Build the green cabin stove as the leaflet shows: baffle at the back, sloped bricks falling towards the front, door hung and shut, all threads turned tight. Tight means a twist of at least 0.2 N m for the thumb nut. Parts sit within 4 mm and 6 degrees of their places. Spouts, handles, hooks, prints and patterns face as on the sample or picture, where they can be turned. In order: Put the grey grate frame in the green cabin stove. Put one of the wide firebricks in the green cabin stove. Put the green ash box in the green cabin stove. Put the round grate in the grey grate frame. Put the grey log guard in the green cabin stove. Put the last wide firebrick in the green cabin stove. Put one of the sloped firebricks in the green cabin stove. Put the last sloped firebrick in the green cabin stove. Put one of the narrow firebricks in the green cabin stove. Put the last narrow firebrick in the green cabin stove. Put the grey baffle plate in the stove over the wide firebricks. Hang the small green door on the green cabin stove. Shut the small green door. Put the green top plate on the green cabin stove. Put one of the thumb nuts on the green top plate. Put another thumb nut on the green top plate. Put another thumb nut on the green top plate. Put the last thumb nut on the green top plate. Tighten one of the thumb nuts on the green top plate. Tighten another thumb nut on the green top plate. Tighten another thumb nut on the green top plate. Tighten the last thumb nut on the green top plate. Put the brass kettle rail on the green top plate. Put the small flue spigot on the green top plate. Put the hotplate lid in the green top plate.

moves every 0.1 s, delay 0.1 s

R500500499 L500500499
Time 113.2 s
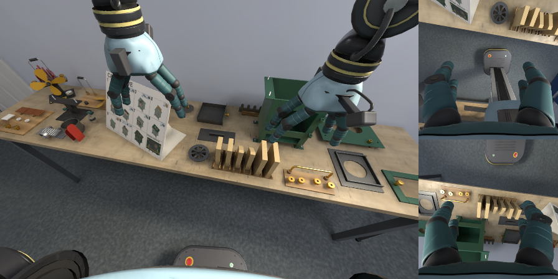C550 R553565303500600500400500505111t519434631i519566631m481566631r481434631e609511251 L471554311500600500600500495112t519566631i519434631m481434631r481566631e406514273

R500498499 L500498499
R500493499e500494501 L500494499e500494501
R500487499e500487501 L500487499e500487500
R500480499e500479501 L500480498e500480500
R500474498e499475500 L499474498e501476500
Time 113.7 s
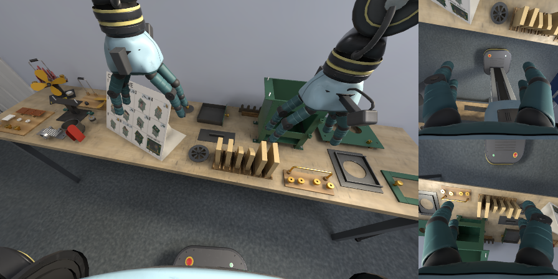C550 R553565303500600500400500505111t519434631i519566631m481566631r481434631e609511250 L471554311500600500600500495112t519566631i519434631m481434631r481566631e406514273

R499468498e498473500 L499468498e502473500
R499469498e499473500 L499469499e502474500
R499472499e499474501 L500471499e501474501
R500474499e499474501 L500473499e501475501
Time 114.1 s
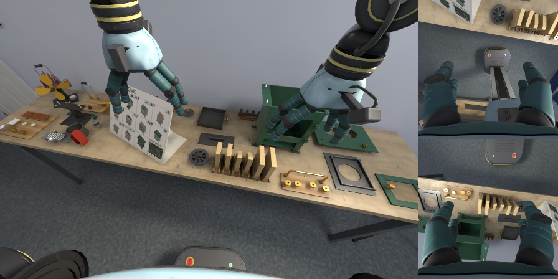C550 R553564303500600500400500505111t519434631i519566631m481566631r481434631e609511250 L471553311500600500600500495112t519566631i519434631m481434631r481566631e407514273

R500475499e500475501 L500475499e500475501
R500474499e500475501 L500475499e500475501
R500474499e500474501 L500474499e500474501
R500473499e500473501 L500473499e500474501
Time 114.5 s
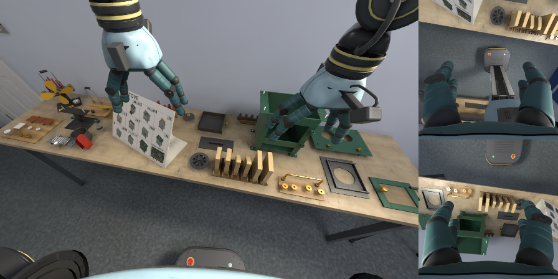C550 R553564303500600500400500505111t519434631i519566631m481566631r481434631e609511250 L471553311500600500600500495112t519566631i519434631m481434631r481566631e407514273

R500472499e499472501 L500472498e501473500
R500473499e499473501 L499473498e500473500
R500473498e499473501 L499473498e500473500
R499474498e500473501 L499474499e500474501
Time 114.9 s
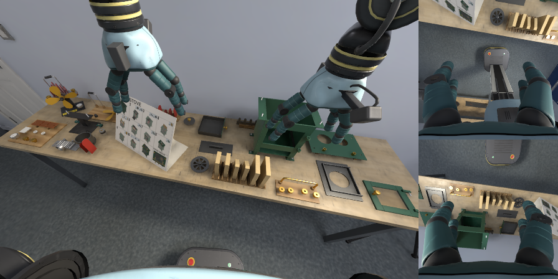C550 R553564303500600500400500505111t519434631i519566631m481566631r481434631e609510250 L471553311500600500600500495112t519566631i519434631m481434631r481566631e407513273

R499473499e500473501 L500473499e501473501
R500473499e499473501 L500473499e501473501
R500475499e500474501 L500475499e500474501
R500481498e501476502 L500481499e499476501
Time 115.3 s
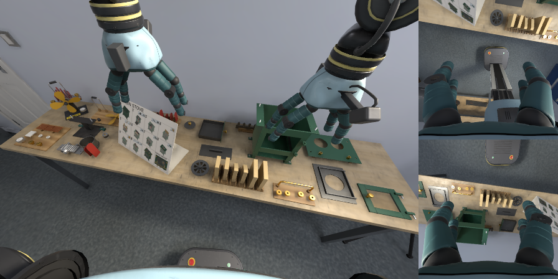C550 R553564303500600500400500505111t519434631i519566631m481566631r481434631e609511250 L471553311500600500600500495112t519566631i519434631m481434631r481566631e407514273

R500488498 L500488498
hold
hold
hold
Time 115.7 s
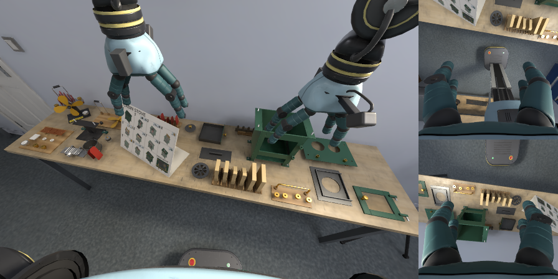C550 R553566303500600500400500505111t519434631i519566631m481566631r481434631e610511251 L471555311500600500600500495112t519566631i519434631m481434631r481566631e406514273

hold
R502498500
R509497502502500500500
R521496504503501500500e507502488
R534494506504501500500e511503480 L500499499
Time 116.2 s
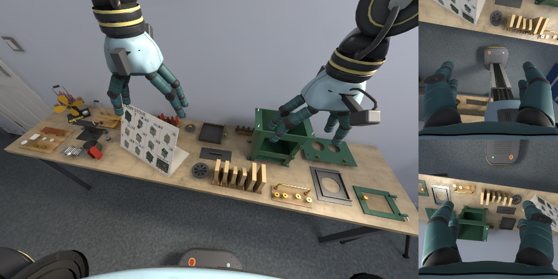C550 R555565303500600501400500505111t519434631i519566631m481566631r481434631e610512250 L471554311500600500600500495112t519566631i519434631m481434631r481566631e406514273

R547493506505501500500e515506474
R557494506506501500500e519512469
R565497503507500501500e522519465
R570502500506498502500e524527463
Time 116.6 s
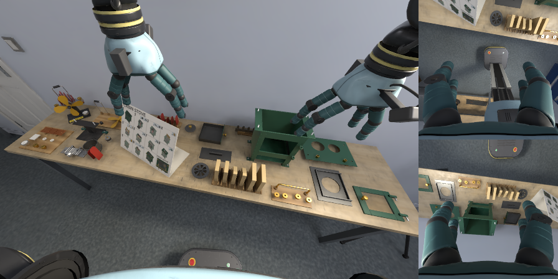C550 R571563306499600507400498506111t519434631i519566631m481566631r481434631e615514242 L471554311500600500600500495112t519566631i519434631m481434631r481566631e406514273

R570509496506495504500e524534464
R565519494505491505500e523542469
R555530493504486506500e521549476
R541540496503481506500e518553488
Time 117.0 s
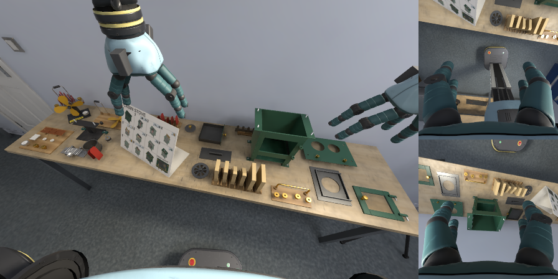C550 R592566306493599513400492501111t519434631i519566631m481566631r481434631e624527229 L471554311500600500600500495112t519566631i519434631m481434631r481566631e406514273

R524548501503475506500e515556497
R506552507502469505500e512557511
R488552512502464503500
R473549517503459501500e502549535 Le500500500
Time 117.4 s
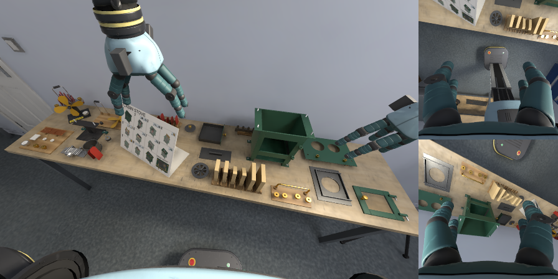C550 R603581307480597513405484474111t519434631i519566631m481566631r481434631e629545227 L471554311500600500600500495112t519566631i519434631m481434631r481566631e406514273

R463543521504456498500e498539542
R457534523504455495500e493529547
R456526522504455492500e489517551
R458520520504457490500e487508548
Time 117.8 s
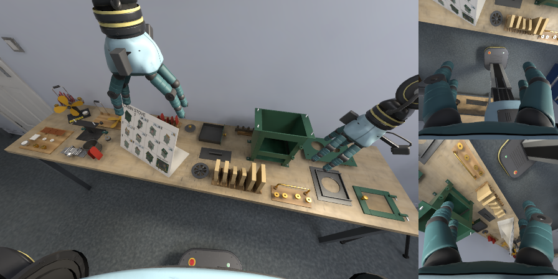C550 R590598314477597503434487426111t519434631i519566631m481566631r481434631e629560240 L471554311500600500600500495112t519566631i519434631m481434631r481566631e406514273

R463514517504460488500e486499544
R469509515503465488500e487494537
R477505512503470488500e487492532
R483503509502476489500e489490525
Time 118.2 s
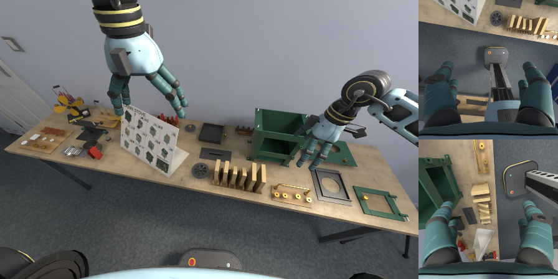C550 R579604320490599499475496403111t519434631i519566631m481566631r481434631e625561255 L471554311500600500600500495112t519566631i519434631m481434631r481566631e406514273

R489501506502483491500e492492517
R493500504501489494500e494494512
hold
hold
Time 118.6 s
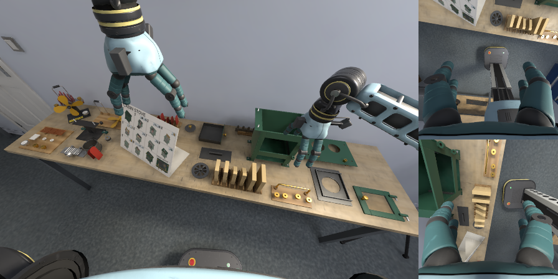C550 R575604323500600500495500400111t519434631i519566631m481566631r481434631e622558262 L471554311500600500600500495112t519566631i519434631m481434631r481566631e406514273

hold
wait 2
R499499498
R499499497
hold
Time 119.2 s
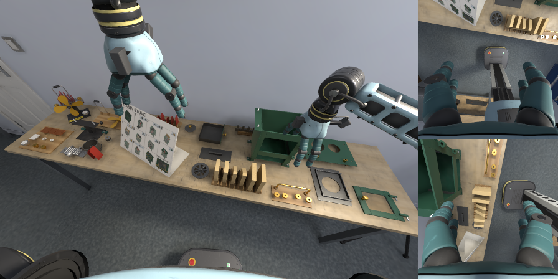C550 R575604323500600500495500400111t519434631i519566631m481566631r481434631e621558263 L471554311500600500600500495112t519566631i519434631m481434631r481566631e406514273

hold
hold
hold
B504496499
B511490496
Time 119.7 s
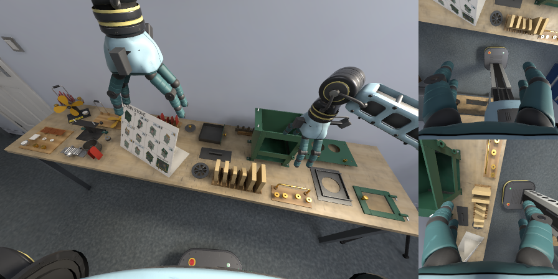C550 R575604323500600500495500400111t519434631i519566631m481566631r481434631e621558262 L471554311500600500600500495112t519566631i519434631m481434631r481566631e406514273

B519481493
B527474490
B534467487
B539462485
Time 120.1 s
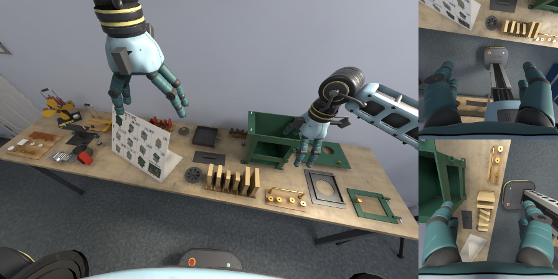C550 R576604323500600500495500400111t519434631i519566631m481566631r481434631e621558263 L472554312500600500600500495112t519566631i519434631m481434631r481566631e406514272

B543457484
B545455483
B546454483
B546455483
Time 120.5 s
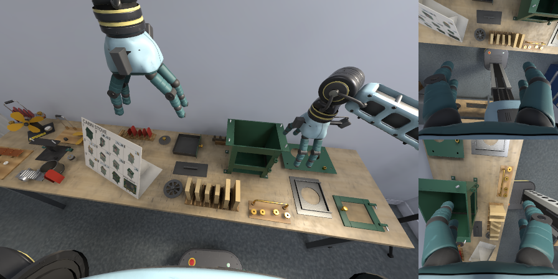C550 R575604323500600500495500400111t519434631i519566631m481566631r481434631e618558261 L471554311500600500600500495112t519566631i519434631m481434631r481566631e403514270

B544457483
B540460484
B535465487
B529471489
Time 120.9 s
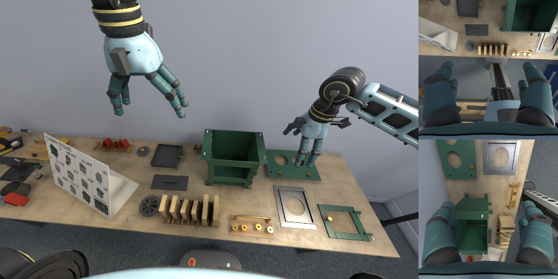C550 R575604322500600499495499400111t519434631i519566631m481566631r481434631e621558261 L471554311500600500600500495112t519566631i519434631m481434631r481566631e405514272

B522479492
B515486495
hold
hold
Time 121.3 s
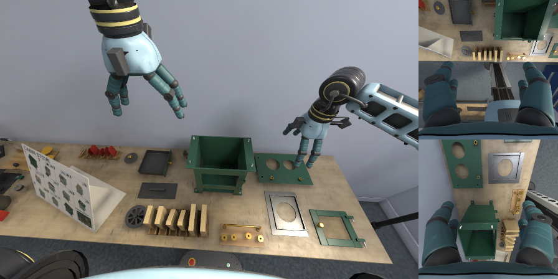C550 R574604322500600499495499400111t519434631i519566631m481566631r481434631e620558261 L470554310500600500600500495112t519566631i519434631m481434631r481566631e404514271

hold
hold
hold
hold
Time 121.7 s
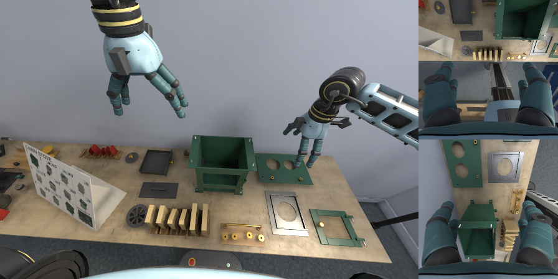C550 R575604323500600500495500400111t519434631i519566631m481566631r481434631e622558263 L471554311500600500600500495112t519566631i519434631m481434631r481566631e407514273

hold
hold
hold
R502512493500492500500t500504500i500496500m500496500r500504500 L492510501500491500500
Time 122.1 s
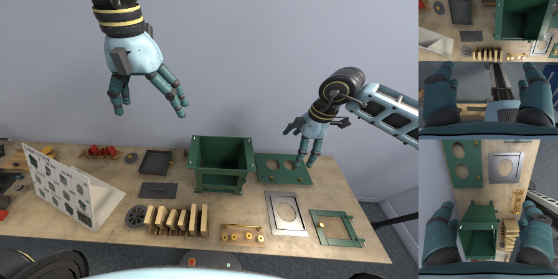C550 R575604323500600499495499400111t519434631i519566631m481566631r481434631e621558262 L471554311500600500600500495112t519566631i519434631m481434631r481566631e406514272

R506527488500483500500t500512500i500488500m500488500r500512500 L486521507500481500500
R512543483500473500500t500512500 L479534512500470500500
R515552480500466500500t500511500i500489500m500489500r500511500 L474541515500463500500
R516559477500462500500t500510500i500489500m500490500r500511500 L471546516500458500500e483515496
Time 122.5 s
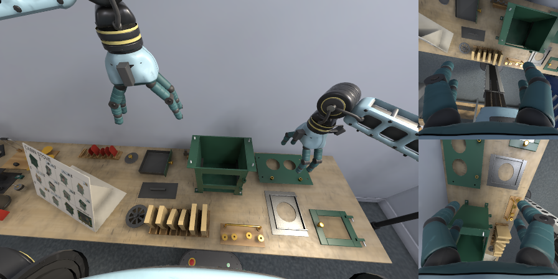C550 R578614319500600499517499401093t519446631i519555632m481555632r481445632e623560259 L466562314500600499598500519112t519566631i519434631m481434631r481566631e403516273

R516561475501461500500t500504501i500494501m500494501r500506501 L470548516501456500500e484515496
R517563474501460500500t500514500i500478500m500478500r500522500 L469548517501456500500e486515497
R518563474501460500500t500502499i500497499m500497499r500503499 L469548517501456500500e487518499
R518563475500459500500t500510499i500486499m500486499r500514499 L469548517500456500500e486524502
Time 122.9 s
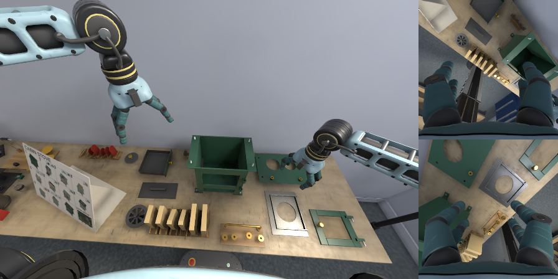C550 R583633312500600500555500416076t519454632i519546632m481546632r481454632e626564251 L457577319500600500579500561112t519566631i519434631m481434631r481566631e398522271

R517563475500459500500t500496499i500507499m500507499r500493499 L470548517500456500500e487526503
R517563475501459500500 L471547516501458501500e488529504
R517563475501460500500 L473544515501461501500e490526503
R516561476501463500500 L477535512501468501500e492522502
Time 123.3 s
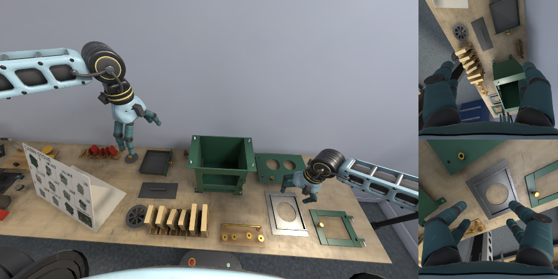C550 R590658303500600499591500458072t519455631i519543631m481544631r481456631e627567246 L446595326501600499533500594112t519566631i519434631m481434631r481566631e393531271

R515558479501467500500 L483526509501475500500e495517502
R511550484501476500500 L490516505501485500500e497512502
R506540490501486500500 L495507502e499507502
R502525495
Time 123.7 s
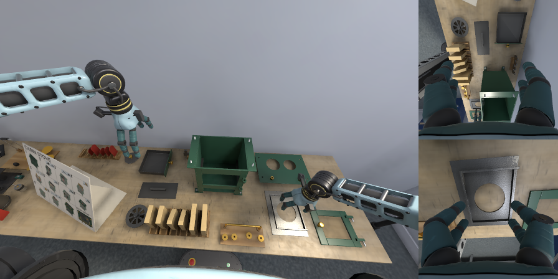C550 R595678297500600500600500492075t519454631i519546631m481546631r481454631e626572247 L440604329500600500505500600112t519566631i519434631m481434631r481566631e390537272

hold
hold
hold
hold
hold
